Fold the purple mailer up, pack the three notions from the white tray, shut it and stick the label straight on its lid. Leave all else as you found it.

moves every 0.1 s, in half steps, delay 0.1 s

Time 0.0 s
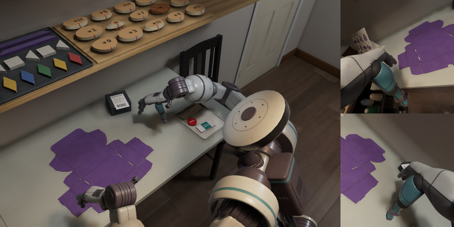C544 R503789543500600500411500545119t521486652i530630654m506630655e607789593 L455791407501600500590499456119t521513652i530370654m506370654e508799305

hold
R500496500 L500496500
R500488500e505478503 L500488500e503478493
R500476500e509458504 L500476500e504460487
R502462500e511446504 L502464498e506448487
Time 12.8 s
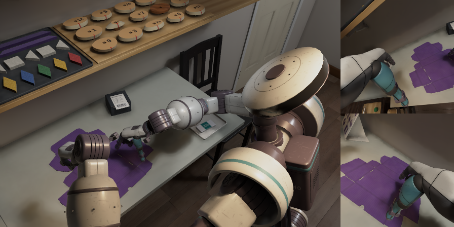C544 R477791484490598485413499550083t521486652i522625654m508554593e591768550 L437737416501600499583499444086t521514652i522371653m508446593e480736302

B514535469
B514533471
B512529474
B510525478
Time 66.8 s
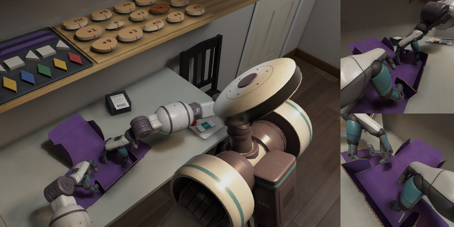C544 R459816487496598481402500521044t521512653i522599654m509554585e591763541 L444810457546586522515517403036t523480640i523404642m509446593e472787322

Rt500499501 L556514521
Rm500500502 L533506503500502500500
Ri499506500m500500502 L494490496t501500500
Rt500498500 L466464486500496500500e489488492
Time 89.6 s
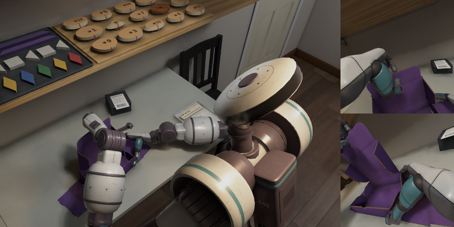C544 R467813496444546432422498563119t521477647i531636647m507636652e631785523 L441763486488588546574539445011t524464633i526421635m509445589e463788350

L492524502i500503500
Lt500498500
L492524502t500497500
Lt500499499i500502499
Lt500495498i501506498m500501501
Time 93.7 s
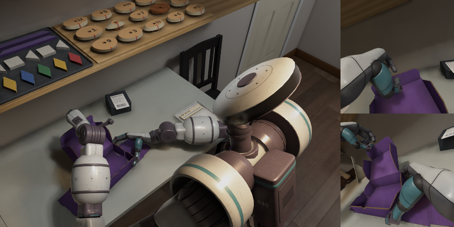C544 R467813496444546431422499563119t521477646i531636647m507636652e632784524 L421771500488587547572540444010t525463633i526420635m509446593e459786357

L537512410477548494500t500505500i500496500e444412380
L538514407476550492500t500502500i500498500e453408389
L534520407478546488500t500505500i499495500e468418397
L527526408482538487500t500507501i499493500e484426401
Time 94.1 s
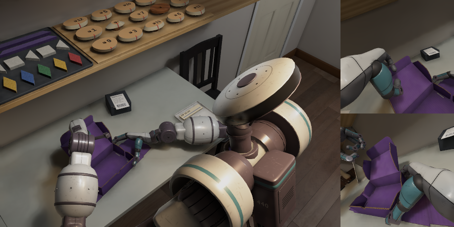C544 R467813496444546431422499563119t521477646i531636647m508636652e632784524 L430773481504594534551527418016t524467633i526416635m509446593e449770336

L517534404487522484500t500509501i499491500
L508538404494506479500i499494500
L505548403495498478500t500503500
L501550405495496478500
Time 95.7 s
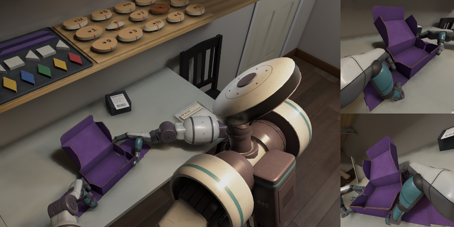C544 R467813497444547431422499563119t521477646i531636647m508636652e632784524 L440820440547585526549500413029t524476634i525409635m509446593e462757296

L517502516
L512502510i500497502
hold
Li499496502
L505500502i499495502
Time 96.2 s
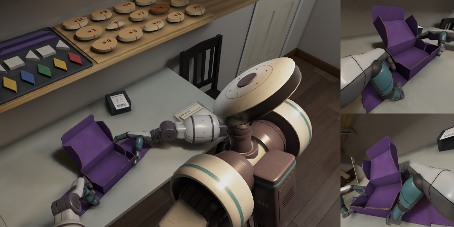C544 R468813497444547431422499562119t520477646i530636647m507636652e632783525 L442820442546584527550500414029t524476634i525410635m509446593e463759298

L483490475
L460478451499508503500i499495501
L452476455502526513500i500499500
L463482476504546525500i500502499
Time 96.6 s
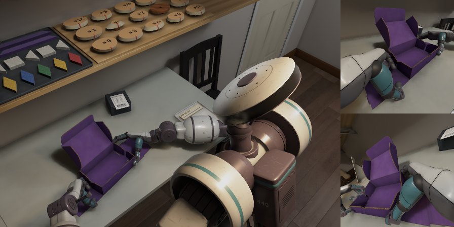C544 R467813497444546431422499562119t521477646i531636647m507636652e632784524 L438818438546585526548500412031t524476634i524405637m509446593e462754294

L471490492505556531500
L474490497505558531500
L475492499506560530500
L474492497506560530500
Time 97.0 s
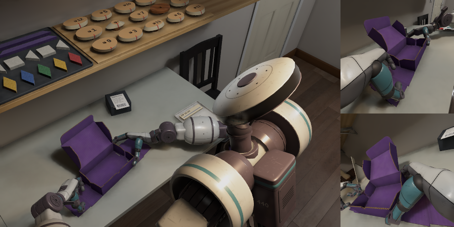C544 R467813496444546431422499563119t522477646i531636647m507636652e632784524 L431815433536592514513510401030t524476634i524407636m509446593e458755299

L474494497505558531500
L476494497505558531500
L480496496505558531500
L481500494505554529500
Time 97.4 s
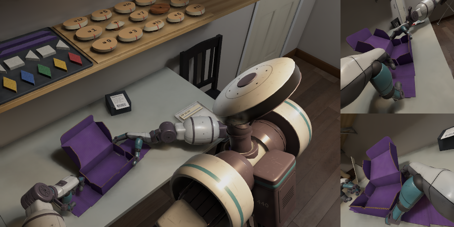C544 R467813496444546431422499563119t522477646i531636647m507636652e632784524 L425814432518598508468513406030t524476634i524407636m509446593e454758307

L473512482504536521500
L463528472500516509500
L473540478499506503500
L489542492
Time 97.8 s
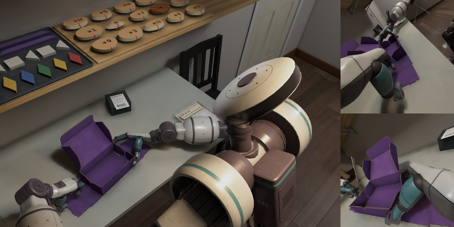C544 R467813496444546431422499563119t522477647i531636647m507636652e632784524 L419816429505600507442509419030t524476634i524407636m509446593e452758311

L501536502
L502526504
L498522501
L497522499
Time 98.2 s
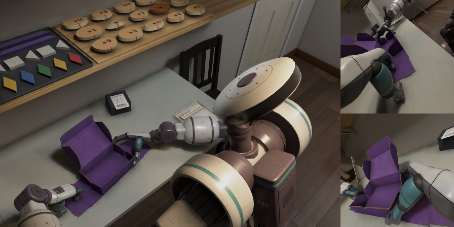C544 R467813496444546431422499563119t522477647i531636647m507636652e632784524 L418823428505600507441509420030t524476633i524407636m509446593e453761312

hold
L500522500
Lt499501502i500501501
hold
Li500502501
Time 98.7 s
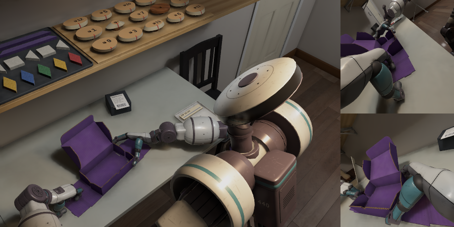C544 R467813496444546432422498563119t521477647i531636647m507636652e632784523 L418824428505600507441508420030t525476632i524406635m509446593e453761312

L500520500t499502503e512522505
Le524544512
Li500502501e534556519
Le536558522
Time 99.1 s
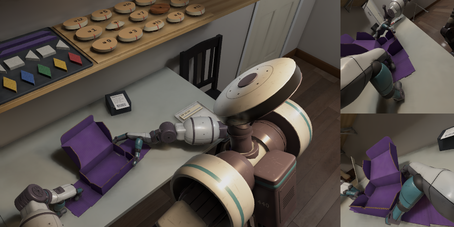C544 R467813496444546432422498563119t521477647i531636647m508636652e632785523 L418824428504600507441508420030t525476633i524407635m509446593e455764313

Le537558524
Lt498502503
Le516522510
L497522499
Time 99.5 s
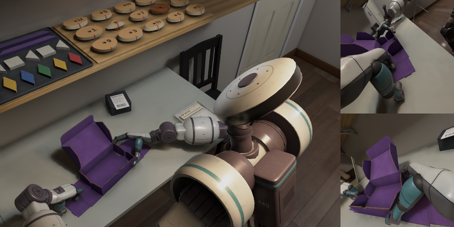C544 R467813496444546432422498563119t521477647i531636647m507636652e632785523 L418824428504600507441508420029t524476633i524407635m509446593e461773317

hold
Lt498503503
hold
L501520502i500502501
L506514508
L511512512
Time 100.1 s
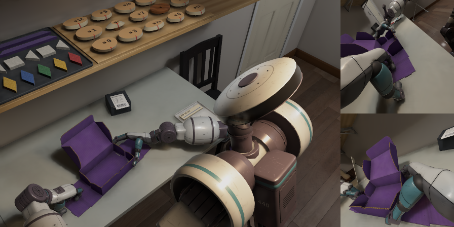C544 R467813496444546432422498563119t521477647i531636647m507636652e632784523 L418824428504600506441508420029t524476634i524408635m509446593e461774317

L513512516
Ri499478506m497485502 L512514519i500499500
L512514519t500501501
L511512512t500500501i500498500
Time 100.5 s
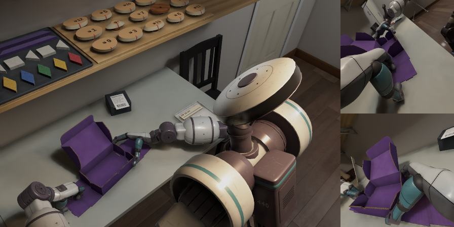C544 R467813496444546432422499563119t521477646i531636647m507636652e632784523 L420823430504600506441507420030t523478635i524409636m509446593e461775318

L509510509t500499500i500499499
L506504508
L506500508t501497499
L508494507
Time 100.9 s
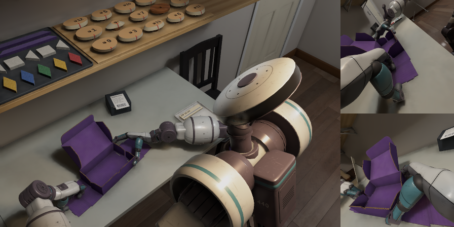C544 R467813497444546432422498563119t521477646i530636647m507636652e632784524 L421823432504600506441507420033t523480636i524408635m509446593e461775319

L509488509t501495497
L509480509503500496500
L510478511506500495500t501494496
L511476512510500493500t501494496
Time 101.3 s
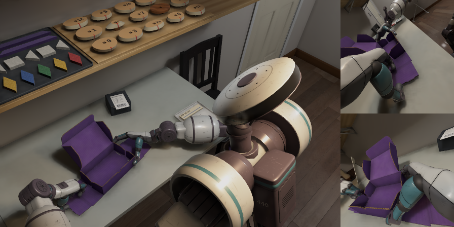C544 R468813497444546431422499562119t520477646i530636647m507636652e632783525 L421820432505600507441509420033t524480636i524408635m509446593e461775319

L512474514512500489500t501493496
L514472520514500488500
L520470526514500488500
L522476525511500490500
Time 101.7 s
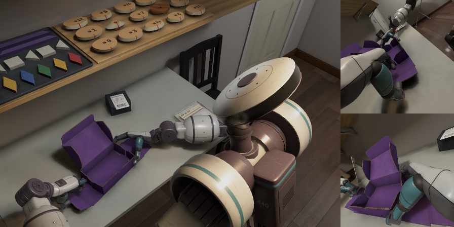C544 R468812497444546431422499562119t520477646i530636647m507636652e632783525 L423813434511598515441518421029t525476633i524408635m509446593e461775319

L514490515t499498499
Lt500499500
Lt499500501
Lt500501502
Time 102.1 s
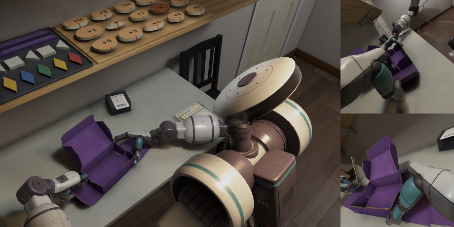C544 R468813497444546431422499562119t520477646i530636647m507636652e632783525 L425810438514597519442524422026t524473631i524408635m509446593e462776320

L501504502t500502502
Lt500503502
hold
Lt499502502
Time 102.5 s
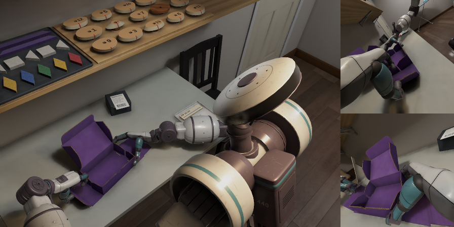C544 R468813497444546431422499562119t520477646i530636647m507636652e632783524 L425809438514597520442524422028t524475632i524408635m509446593e462776320

hold
hold
L493496490498500501500
L482486478493500504500
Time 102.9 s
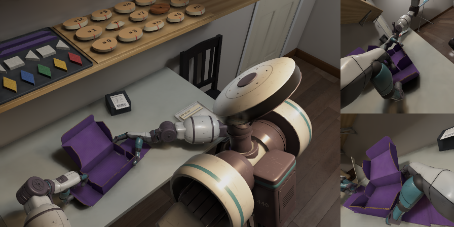C544 R468813497444546431422499563119t520477646i530636647m507636652e632783524 L425810437515597519442524422030t523477634i524408635m509446593e462776320

L473470464488500508500
L470462459488500511500t501500499
L479472472490498507500
hold
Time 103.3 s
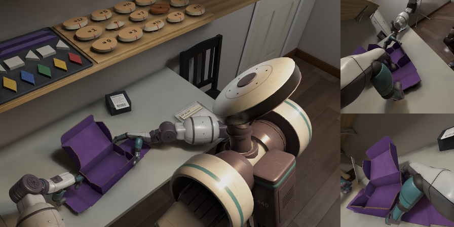C544 R467813496444546431422499563119t521477646i530636647m507636652e632784524 L420803430508599512441515421030t524477634i524408635m509446593e459770316

hold
L498500501
hold
hold
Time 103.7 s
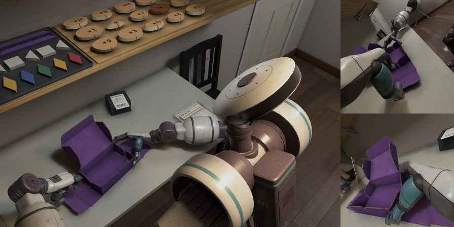C544 R467813496444546431422498563119t521477646i530636647m507636652e632784524 L419803429508599511442514420030t524477633i524408635m509446593e458769316

hold
L498500501
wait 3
Lt500500501i499498502
Lt500506509i498491511
Lt500518518i497477518
Lt499530517i498471515
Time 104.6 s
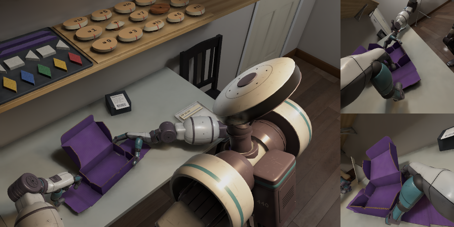C544 R467813496444546431422498563119t521477646i530636647m507636652e632784524 L419803429508599511442514420037t524480639i523401643m509446593e458769316

Lt500529509i500478506
Lt499518501
Lt498507499i500495499
Lt498503499i500494498
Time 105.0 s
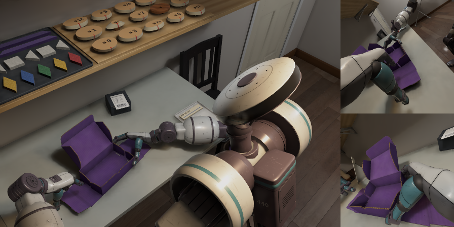C544 R467813496444546431422498563119t521477646i530636647m507636652e632784524 L419803429508599511442514420080t523511653i522377655m509446593e458769316

hold
hold
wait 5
L499502498500498500500t500497501i500504502
L497506490499480494500i500503501
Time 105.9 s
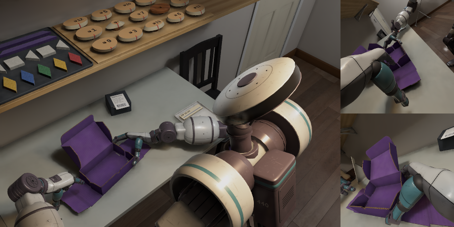C544 R467813496444546432422498563119t521477646i530636647m507636652e632784524 L419803429508599511442514420085t522514652i522371653m509446593e458769316

L497510481499458485500t500495501i500505501
Rm499486502 L499514476500448482500
L499514476500446482500t499498500i499501500
L497514477498446483500t499496500i499499499
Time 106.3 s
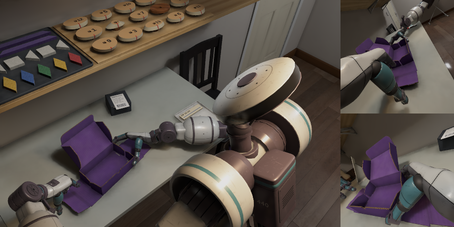C544 R467813496444546432422498563119t521477647i530636647m507636652e632784524 L419804426514598513464517408076t522509653i522380656m509446593e463770308

L497514477498446483500t500493502i500502501m500500498
L497514477500448482500t500498500i500496499m499500500
L497514477500448482500t500497499i500498498
L499514476498446483500t500499499m500500501
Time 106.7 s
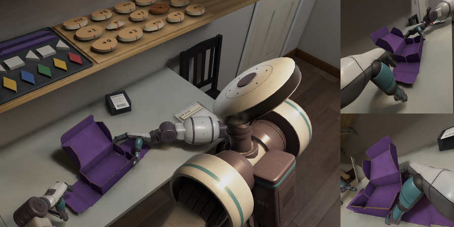C544 R467813496444546432422499563119t521477647i531636647m507636652e632784524 L419807421520596518505517402070t521504654i521382656m509446592e473770298

L499514476498446483500t500497499i500503499
L499516476498446483500t500495500i500504500e554516470
L499516476498446483500t500495500i500505500e556522478
L499514476498448483500t500490501i500510501m500500498e557526485
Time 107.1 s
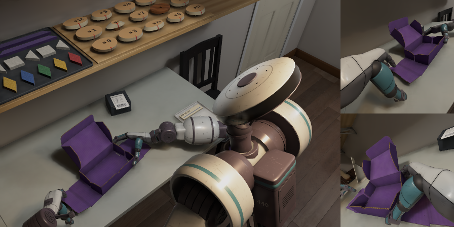C544 R467813496444546432422499563119t521477647i531636647m507636652e632784524 L419809417524594526544513411066t522500653i521383655m509446593e483772290

L499516480500448482500t500498500i500501500m500500499
L505538497503454479500t500499500i500501500m499500500
Rt504516505i499484505m498489502 L513556516505464475500t500495500i500505500m500500499
Rt498505502i500494502m499496501 L523550533514480475500t499500500i500500499m500500501
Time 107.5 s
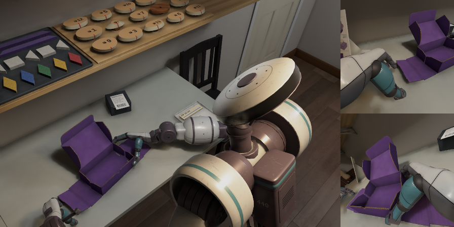C544 R467813496444546432422499563119t521477647i531636647m507636652e632784524 L419814413526590535575504434058t522495653i521388655m508446592e495778289

Rt499500500i500499500m500501500 L531526545520490478500t500501500i500499500
Rt498500499i500500499m500501499 L536514549519498484500
Rt499500499i499500500m500500499 L537512551516500487500t499502500
Rt499499499m500500499 L531510543510500493500
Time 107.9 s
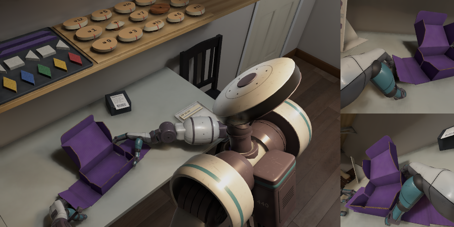C544 R467813496444547431422499563119t522475646i532639646m508638651e632784524 L425819422536580548581499442058t522495653i521388655m508446593e502787295

L522508529504502498500t499499500
Rt499500500 L513498516504510504500t499494500i500505500m500500499
Ri500497501m500499500 L505486506508518512500t499488500i500511500m500501496
Ri500496501 L498476501514528520500t499484500i501514500
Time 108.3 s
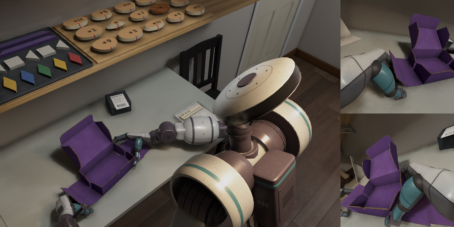C544 R467813496445547431422500563119t522474645i531641645m508639650e632784524 L430819428538576552580500440058t522495653i521389655m508446593e503790298

L496472502517536525500t500504500i500496500m500500501e479488497
Rt498502500i499496501 L497474508521542528500i500490500e477498512
Rt499502501m499499501 L501484511514530520500i500488500m500499503
L501496506506514508500i501492499
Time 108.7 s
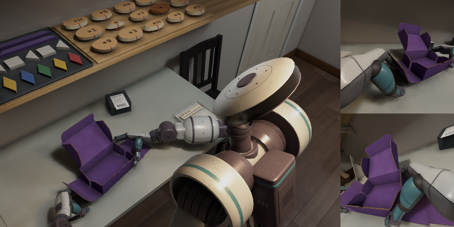C544 R467813496445547431422500563119t522474645i531640645m508639650e632784524 L429814429538577552562520424051t522491654i521392655m508446592e499788297

Rt498502501i500496502
Ri500495502m500498500 L501500502
R500500500 L500500500500500500500i502498500
Ri501494503
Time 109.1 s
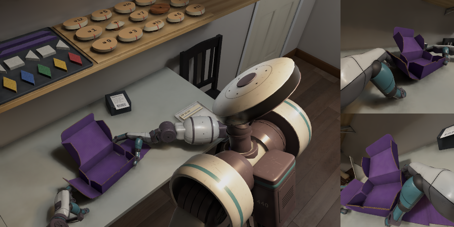C544 R467813497444547431422500563119t522474645i530640645m507639651e632784524 L429813429538577552557525422059t522495653i521386654m508446593e498788298

Li501500500
Ri501494503
Rt498503501m500498501 Li501501500
L501498506502506504500t500499500i500503501
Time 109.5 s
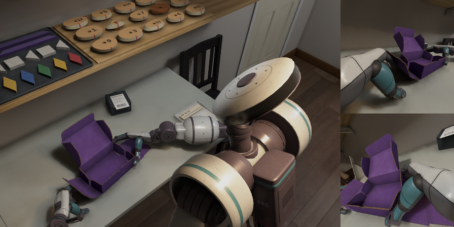C544 R467813497444547431422500563119t521474645i530640646m507638650e632784524 L429813429538577552557525422059t522495653i522387654m508446593e498788298

R500502496 L502488521514530520500t500497500i500505501
R500504496m501498500 L504478538524552535500t500489500i500512501m500500497
Rt500502501i501495502 L505480549528556537500t501479499i502521499m500501496
L505486549528552533500t501475498i503524498
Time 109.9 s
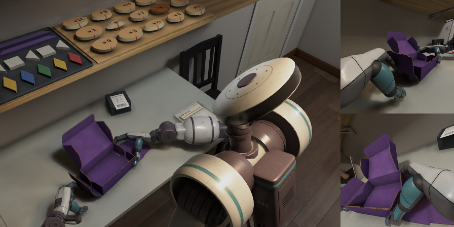C544 R468813496445547431422500563119t521475645i531638646m507638651e632784524 L430811433538577552537539416052t522491653i521394655m508446592e495790304

Ri500496501 L508492547528548529500t501476496i503522496m500500496
Rt499502500i499496501 L509494545527546527500t499507500i498490500m500499504
Ri499497501 L508496543524542526500t499516502i497478502m500500503
Rt499502500i499497501m499498500 L508496543522540525500t499509502i497483502m500500504
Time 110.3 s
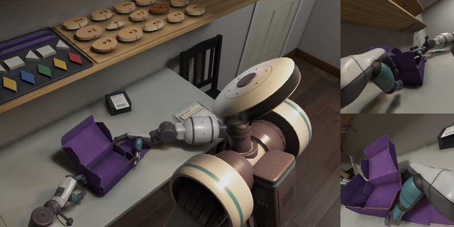C544 R468814496445547431422500562119t522475645i532637646m508638650e632784524 L431808443539574554496560420015t522467651i524418652m508446588e487795320

Ri499497501 L511496544519536524500t500503500i498484501m500500502
L518500545516534523500t500498500
L521504541508526521500i497479502
Rt503501501i502495502 L522504536502518517500t500497500
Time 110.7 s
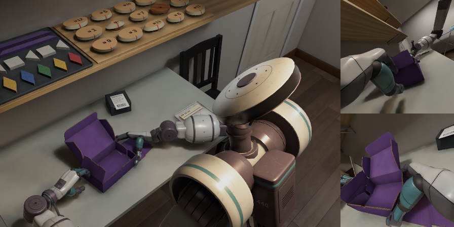C544 R469813498445547431422501562119t519476645i529640645m507638650e633782526 L432806450540573556466568435027t522479653i523417652m509446593e479796333

Ri502494503m501499501 L524506530495510512500i496473504
Rt505501501 L525506523491504509500i497479505
Ri503493503 L524506521491502505500i498484504
Rt506502501 L522504518493500504500t499498500i497484504
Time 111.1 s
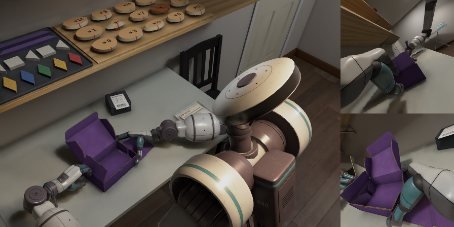C544 R469813498446546430421501562119t518475645i529641645m507638650e633780527 L433806454538577552454564438020t522476653i525427651m509446593e475794337

Rt507502501i502492503m500498500 L519506515489500505500t500495500i497482505
Ri501492503 L518506513487500509500t500497500
Rt507501502i501492504 L519510515477498516500t500495500i497480506
L522516516467498523500t500497500
